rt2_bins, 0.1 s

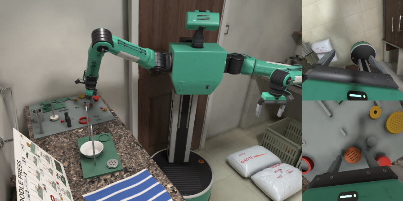R 49 -694 33, -2 -17 -98, -100 3 1, 73. L 448 317 188, 0 0 -100, 0 -100 0, 110. Base. Camera 1448 -392 814, -88 7 -47, 7 100 3

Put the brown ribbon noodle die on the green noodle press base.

0 128 128 128 128 128 128 163 128 128 128 128 128 128 0 128 128 128
